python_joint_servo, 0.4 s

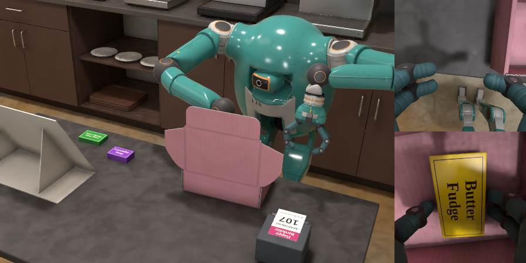R joints 102 36 -74 85 -100 85 -20, 536 -23 22, 5 -1 -100, 1 -100 1, 67, tips 0 -43 146, 12 41 147, -12 42 147. L joints 100 84 -66 132 -96 82 -11, 448 220 139, 27 -1 -96, 9 -100 3, 53, tips 0 36 132, 12 -34 134, -12 -34 134. Torso joints 402. Base. Camera 1756 504 910, -79 -39 -48, -45 89 1
right.servo_j([1.775, 0.636, -1.297, 1.484, -1.739, 1.489, -0.345])
right.gripper.move(0.067)
right.move_thumb(0.000, -0.043, 0.146)
right.move_index(0.012, 0.041, 0.147)
right.move_middle(-0.012, 0.042, 0.147)
left.servo_j([1.750, 1.461, -1.149, 2.305, -1.671, 1.438, -0.192])
left.gripper.move(0.053)
left.move_thumb(0.000, 0.036, 0.132)
left.move_index(0.012, -0.034, 0.134)
left.move_middle(-0.012, -0.034, 0.134)
torso.move(0.402)
base.move(0.000, 0.000, 0.000)

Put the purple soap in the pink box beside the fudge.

right.servo_j([1.851, 0.666, -1.249, 1.508, -1.668, 1.570, -0.339])
right.gripper.move(0.068)
right.move_index(0.012, 0.042, 0.147)
right.move_middle(-0.012, 0.043, 0.147)
left.move_index(0.012, -0.034, 0.133)
left.move_middle(-0.012, -0.034, 0.133)
